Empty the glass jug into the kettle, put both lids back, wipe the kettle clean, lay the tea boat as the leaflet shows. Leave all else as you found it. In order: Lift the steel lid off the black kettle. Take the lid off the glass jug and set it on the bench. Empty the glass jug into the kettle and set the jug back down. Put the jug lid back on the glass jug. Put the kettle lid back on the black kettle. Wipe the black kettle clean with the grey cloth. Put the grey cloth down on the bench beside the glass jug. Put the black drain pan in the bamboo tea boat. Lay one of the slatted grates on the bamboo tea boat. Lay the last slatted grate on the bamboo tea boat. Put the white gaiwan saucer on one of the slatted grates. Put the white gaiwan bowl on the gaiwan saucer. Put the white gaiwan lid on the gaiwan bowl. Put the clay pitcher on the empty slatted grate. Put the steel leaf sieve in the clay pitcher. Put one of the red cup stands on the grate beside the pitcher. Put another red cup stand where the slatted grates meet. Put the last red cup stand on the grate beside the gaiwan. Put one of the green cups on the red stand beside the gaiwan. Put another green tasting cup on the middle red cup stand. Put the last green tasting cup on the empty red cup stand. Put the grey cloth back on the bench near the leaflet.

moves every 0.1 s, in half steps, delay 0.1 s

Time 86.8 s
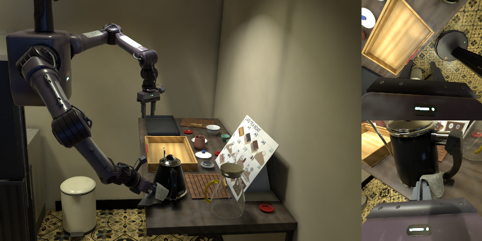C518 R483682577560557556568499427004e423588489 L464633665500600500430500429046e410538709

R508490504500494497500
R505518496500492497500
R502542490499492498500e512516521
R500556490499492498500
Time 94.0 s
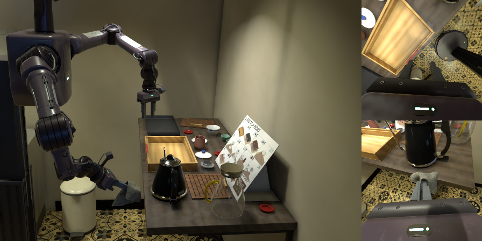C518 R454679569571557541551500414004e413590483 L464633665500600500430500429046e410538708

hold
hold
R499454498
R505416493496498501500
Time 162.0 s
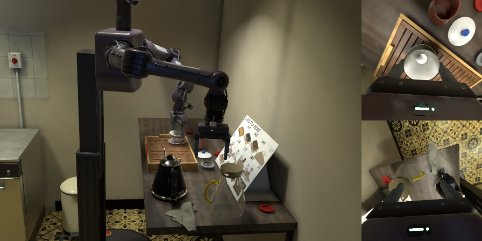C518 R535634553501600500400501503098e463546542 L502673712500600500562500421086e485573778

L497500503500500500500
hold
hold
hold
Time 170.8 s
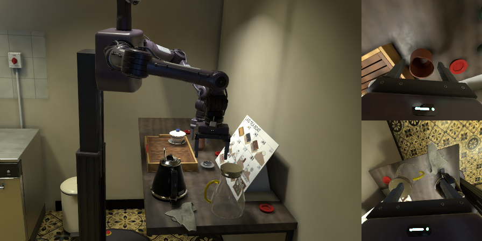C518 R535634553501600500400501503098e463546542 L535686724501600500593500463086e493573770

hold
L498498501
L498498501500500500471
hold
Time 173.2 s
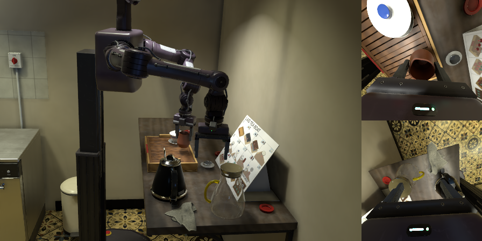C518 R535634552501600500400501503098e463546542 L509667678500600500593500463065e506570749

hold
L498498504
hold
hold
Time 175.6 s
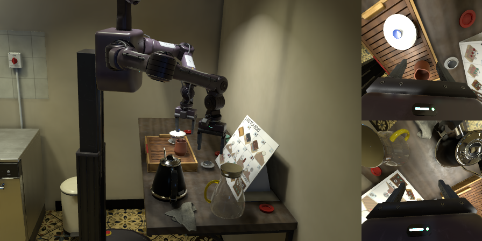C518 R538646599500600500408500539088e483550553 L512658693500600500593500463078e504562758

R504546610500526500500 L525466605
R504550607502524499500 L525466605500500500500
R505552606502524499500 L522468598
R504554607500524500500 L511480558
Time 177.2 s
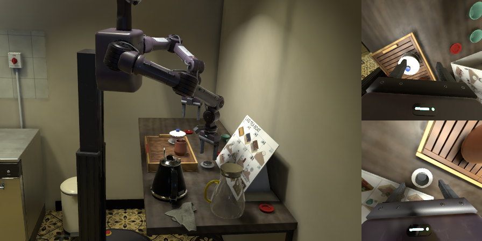C518 R542681662500600500438500579088e506577608 L519649721500600500593500463078e486553781

R500524500 L499498537
R501550502502502499500 L499498572
R500554503 L498498587
R498546501 L498498581
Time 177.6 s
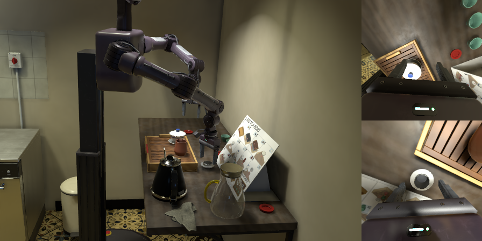C518 R543688663500600500439500579088e505580611 L520649732500600500593500463078e480553785

R496534498 L499498547
R499520496 L499498511
R499508496
hold
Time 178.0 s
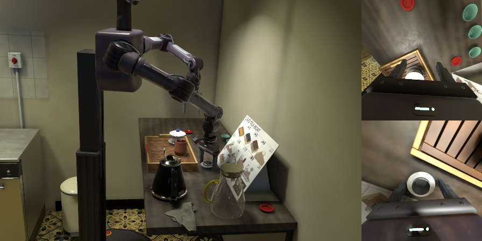C518 R543695663500600500439500579088e503584615 L520649741500600500593500463078e473553790

hold
R497498500500500500474
hold
hold
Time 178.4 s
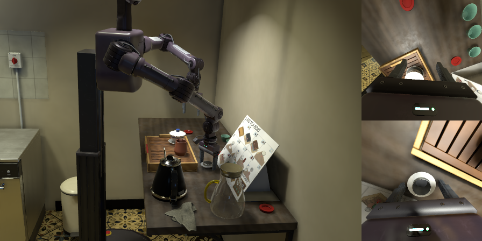C518 R543695663500600500439500579088e502585615 L520649741500600500593500463078e473553790

hold
hold
hold
hold
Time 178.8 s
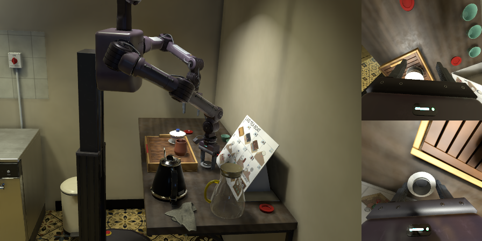C518 R543695663500600500439500579071e502585615 L520649741500600500593500463078e473553790

hold
R497496497
R497492497
R497480497
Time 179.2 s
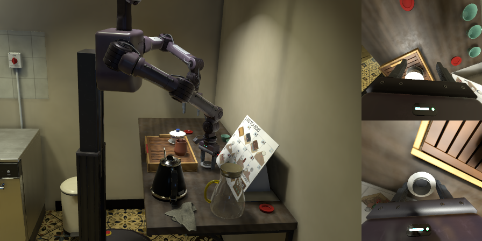C518 R543694663500600500439500579071e502584615 L520649741500600500593500463078e473553790

R494446499e515468483
R490414500e521450468
R471402505
R449406513
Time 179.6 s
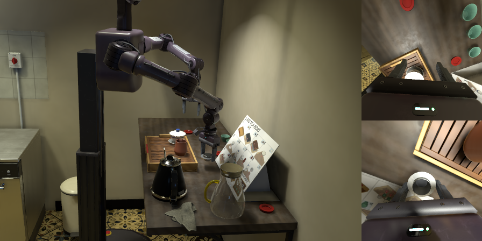C518 R542681664501600501439500579071e505578609 L520649741500600500593500463078e473553790

R433414518
R426422523e508460488
R419432527e513444507
R410444529e513444516
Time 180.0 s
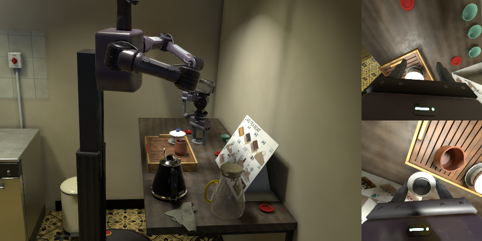C518 R528663668501600501439500579071e507569602 L520649740500600500593500463078e473553790

R403462529e509456524
R404478528e505476532
R438492516
R477498503
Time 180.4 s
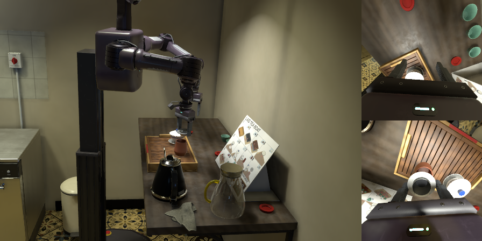C518 R508655675500600500439500579071e509560606 L520649741500600500593500463078e473553790

hold
R500500497500498500500
hold
hold
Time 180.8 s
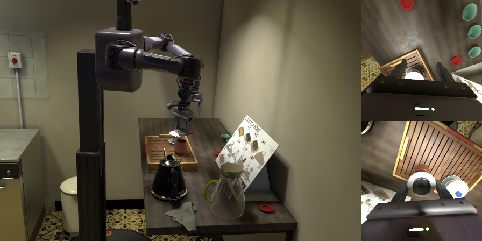C518 R508656675500600500438500579071e509560607 L520649740500600500593500463078e473553790

hold
hold
L497498497
hold
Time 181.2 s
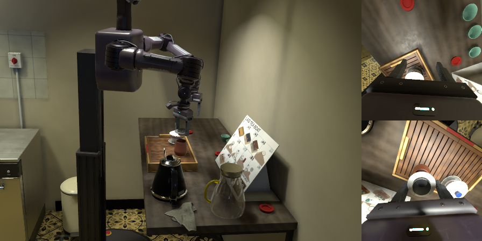C518 R507656675500600500438500579071e509560607 L520649741500600500593500463078e473553790

L497498497
L497498497
hold
hold
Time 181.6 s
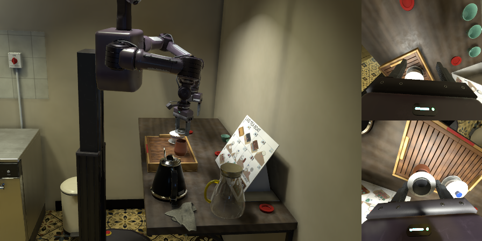C518 R508656675500600500438500579071e509560607 L520649740500600500593500463078e473553790

R496514498
R495530497500502500500
R496534498
R499532498
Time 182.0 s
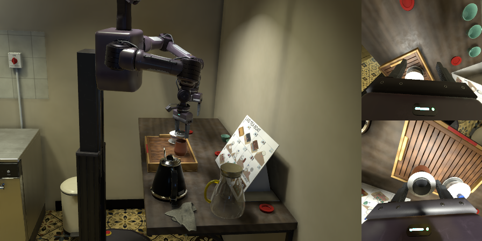C518 R507660675500600500439500579071e509562607 L520649740500600500593500463078e473553790

R497534497
R497532497
R496522498
R499510498502500499514
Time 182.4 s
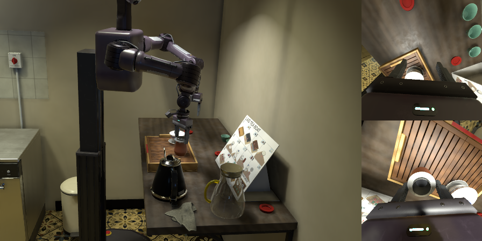C518 R507667675500600500439500579071e508566608 L520649740500600500593500463078e473553790

hold
R497500497
hold
R497496497 L502502493
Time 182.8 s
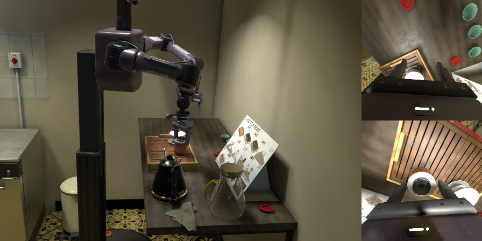C518 R507668675500600500439500579085e508567608 L520649740500600500593500463078e473553790

R497480497 L532524472
R499462493e505474496 L563548447
R510444458 L577560436
R516434421 L580562436e585528421
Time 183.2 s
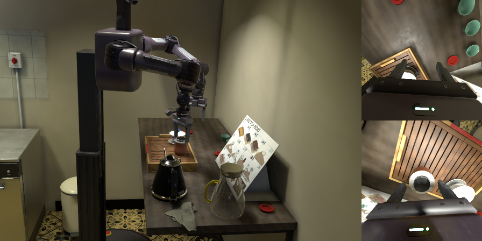C518 R507663674500600500439500579085e509564607 L529657733499600500593501463078e482555784

R518436401 L577560436500500497500e576532416
R516444395 L574558436e568538409
R516460392 L574558438e557542405
R518474391 L576558441e552544392
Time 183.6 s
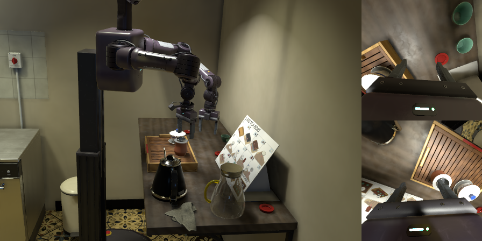C518 R512650652501600501439500579085e506554587 L547671719499600500593501463078e499562766

R519494393498500501500 L573558444
R520508397 L569554445
R511510430 L545536464
R503504475
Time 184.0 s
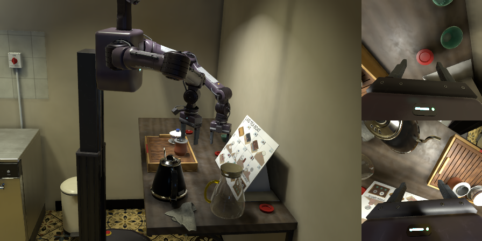C518 R516649629500600501439499579085e495551567 L562683706499600500593501463078e508572741

hold
R496498508
hold
hold
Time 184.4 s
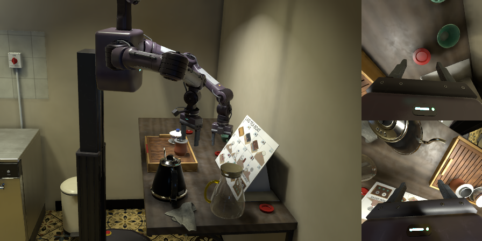C518 R516649629500600500439500579085e494551564 L563684706500600500593500463078e508573738

hold
R500498497
L497498500
hold
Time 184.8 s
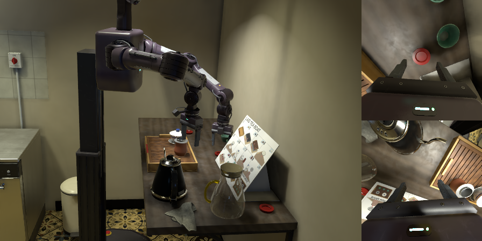C518 R517649628500600500439500579085e494551565 L563684706500600500593500463078e508573738

hold
R497500503
R497500487 L496512501
R497500451 L497542503
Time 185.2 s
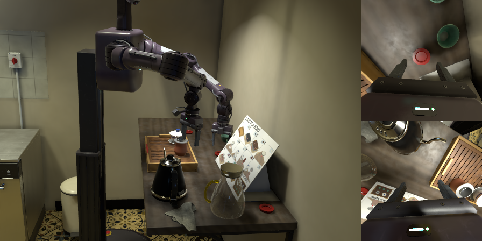C518 R517649628500600500439500579085e494551565 L563684706500600500593500463078e508573737

R496498421 L496560501
R497498410e446490446 L496550498
R497498423 L496530498e494524461
R496500460 L496512501
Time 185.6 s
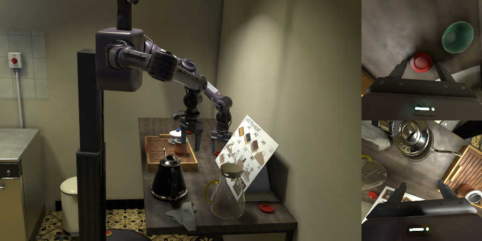C518 R517649611500600501439500579085e484550554 L563695706500600500593500463078e507581730

hold
hold
L497500505500500500473
hold
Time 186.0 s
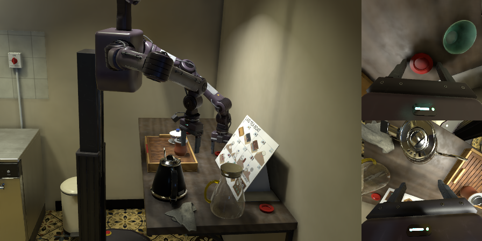C518 R516649609500600500439500579085e480550551 L563697706500600500593500463078e507582728

hold
hold
hold
hold
